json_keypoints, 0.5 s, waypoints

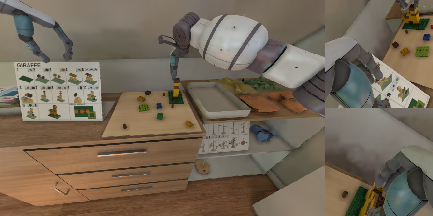R 896 80 1026, 1 3 -100, 98 18 2, 46, tips 22 25 153, 30 91 155, 6 90 155. L 618 499 1165, -2 0 -100, -91 42 1, 46, tips 22 -25 153, 29 -91 154, 5 -91 154. Base. Camera 262 17 1248, 79 16 -59, 20 -98 0
{"right": {"points": [894.8, 75.7, 1145.9, 863.8, 73.6, 1025.4, 928.5, 85.5, 1026.5], "thumb": [21.7, 24.8, 153.4], "index": [29.6, 91.3, 154.7], "middle": [6.2, 90.5, 154.7]}, "left": {"points": [620.4, 499.3, 1285.1, 588.6, 512.8, 1165.6, 648.0, 485.1, 1164.6], "thumb": [21.5, -24.8, 152.9], "index": [29.3, -90.9, 154.2], "middle": [5.3, -90.7, 154.3]}, "base": [0.0, 0.0, 0.000]}

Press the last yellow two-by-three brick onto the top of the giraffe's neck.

{"right": {"points": [852.6, 182.9, 1142.3, 821.7, 186.7, 1021.9, 886.7, 182.6, 1022.7], "thumb": [21.9, 24.7, 153.5], "middle": [6.2, 90.7, 154.6]}, "left": {"points": [620.3, 500.3, 1284.6, 588.5, 513.7, 1165.1, 648.0, 486.0, 1164.2], "thumb": [21.5, -24.9, 152.9], "index": [29.2, -91.3, 154.2]}, "base": [0.1, 0.1, 0.000]}
